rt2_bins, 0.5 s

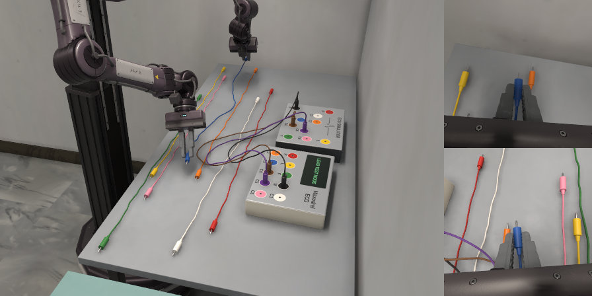R 342 -151 63, 33 -55 -77, -93 -35 -15, 12. L 215 580 83, -11 62 -78, 97 25 6, 11. Base. Camera 888 -1051 751, -37 76 -54, 90 43 0

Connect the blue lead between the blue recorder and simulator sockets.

0 159 137 170 209 82 132 254 183 48 162 71 91 166 255 128 128 128
